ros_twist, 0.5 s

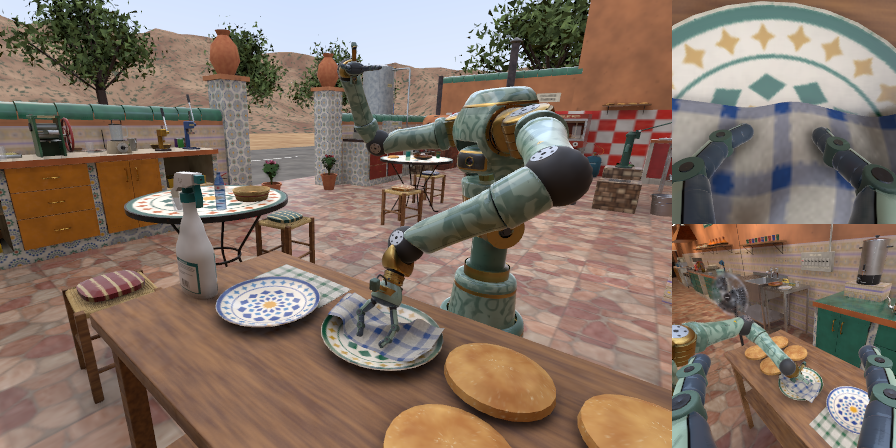R 367 -92 1307, -8 99 -7, 100 8 2, 83, tips 0 -50 96, 0 49 97. L 406 377 815, 42 40 -82, 69 -72 0, 34, tips 0 22 97, 0 -23 97. Camera 509 889 1167, -8 -96 -28, -100 8 0

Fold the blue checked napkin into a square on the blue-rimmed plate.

right_twist: {linear: {x: 0.001, y: -0.001, z: 0.000}, angular: {x: 0.00, y: 0.00, z: 0.00}}
right_gripper: {position: 0.083}
right_thumb: {thumb_x: 0.000, thumb_y: 0.000, thumb_z: 0.000}
right_index: {index_x: 0.000, index_y: 0.000, index_z: 0.000}
left_twist: {linear: {x: 0.001, y: 0.000, z: -0.001}, angular: {x: -0.01, y: 0.00, z: 0.00}}
left_gripper: {position: 0.012}
left_thumb: {thumb_x: 0.000, thumb_y: -0.011, thumb_z: -0.001}
left_index: {index_x: 0.000, index_y: -0.008, index_z: 0.000}
